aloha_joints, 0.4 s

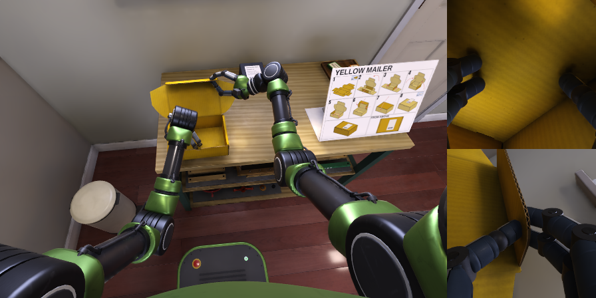R joints 2 36 66 54 -93 -48, 746 -26 206, 43 90 1, 35 -18 92, 0, tips 0 -6 142, 12 8 146, -12 5 147. L joints -17 15 95 -24 -79 -129, 603 88 21, 6 -15 -99, 84 54 -3, 71, tips 0 45 145, 12 -44 147, -12 -42 147. Torso joints 529. Base. Head -5 59. Camera 99 -7 759, 51 -5 -86, -9 -100 0
[-0.298, 0.265, 1.663, -0.415, -1.373, -2.253, 0.56, 0.000, 0.045, 0.145, 0.012, -0.044, 0.147, -0.012, -0.042, 0.147, 0.033, 0.632, 1.159, 0.945, -1.624, -0.836, 0.00, 0.000, -0.006, 0.142, 0.012, 0.008, 0.146, -0.012, 0.005, 0.147, 0.529, 0.000, 0.000, 0.000, -0.089, 1.030]

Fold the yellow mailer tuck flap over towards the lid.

[-0.296, 0.264, 1.647, -0.413, -1.367, -2.245, 0.56, 0.000, 0.046, 0.146, 0.012, -0.042, 0.147, -0.012, -0.043, 0.147, 0.012, 0.530, 1.277, 0.773, -1.391, -1.127, 0.00, 0.000, 0.017, 0.128, 0.012, -0.020, 0.129, -0.012, -0.021, 0.131, 0.528, 0.000, 0.000, 0.000, -0.088, 1.030]
